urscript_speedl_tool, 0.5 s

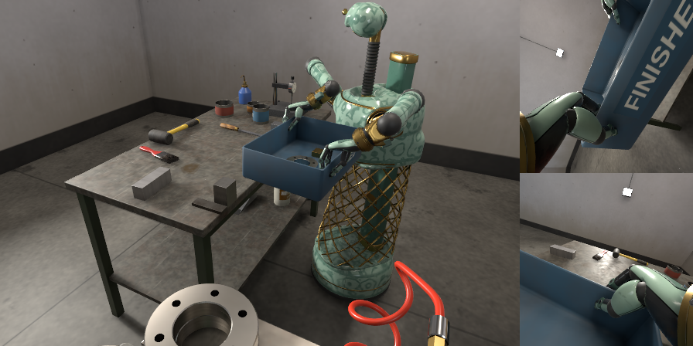R 100 450 1175, -36 85 -39, -82 -8 57, 0, tips 13 32 104, 18 43 106, 3 44 105. L 188 451 836, -32 93 -19, 80 16 -58, 0, tips 13 -33 104, 18 -44 105, 3 -44 105. Camera 1352, 0 48 88, 100 0 0

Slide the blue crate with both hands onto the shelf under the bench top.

speedl(in_tool([-0.048, -0.008, 0.079, 0.00, 0.00, 0.00]), a=5) # right
rq_move(255) # right
set_thumb([0.000, 0.000, 0.000]) # right
set_index([0.000, 0.001, 0.002]) # right
set_middle([0.000, 0.005, 0.004]) # right
speedl(in_tool([0.032, 0.014, 0.084, 0.00, 0.00, 0.00]), a=5) # left
rq_move(253) # left
set_thumb([0.000, 0.000, 0.000]) # left
set_index([0.000, 0.000, 0.000]) # left
set_middle([0.000, 0.000, 0.000]) # left
